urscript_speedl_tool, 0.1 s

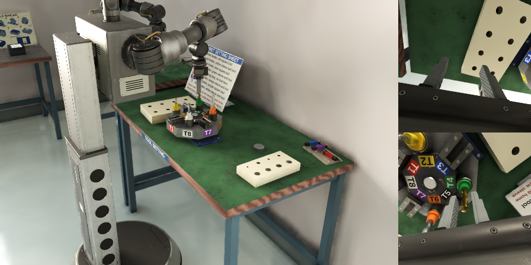R -2 698 1875, 0 100 0, 2 0 100, 25. L -218 657 2115, 0 100 0, 52 0 -86, 58. Base. Camera 889, 0 45 89, 100 0 0

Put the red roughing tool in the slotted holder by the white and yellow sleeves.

speedl(in_tool([-0.020, -0.052, -0.146, 0.00, 0.00, 0.00]), a=5) # right
rq_move(198) # right
speedl(in_tool([0.000, 0.000, 0.000, 0.00, 0.00, 0.00]), a=5) # left
rq_move(120) # left
set_base([0.000, 0.000, 0.00])
